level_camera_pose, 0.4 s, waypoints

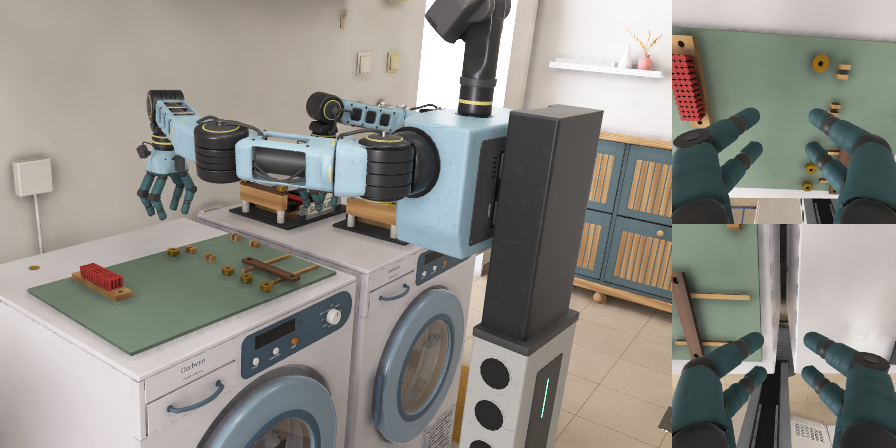R -12 426 1495, 0 100 0, 61 -1 80, 35, tips 19 -25 131, 19 25 131, -19 25 131, -19 -25 131. L -338 423 1360, 0 100 1, 60 0 80, 43, tips 18 29 131, 19 -29 131, -19 -29 131, -19 29 131. Base. Camera 1420, 2 30 95, 100 -6 0
R497606624500600500561499580035t500500500i500500500m500500500r500500500 L416606590500600501560500580043t500500500i500500500m500500500r500500500 B500500500

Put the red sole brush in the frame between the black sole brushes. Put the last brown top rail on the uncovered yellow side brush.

R497606624501600500561499580034i500499500m500499500r500501500 L416606590500600501560499580043m500499500 B494601485
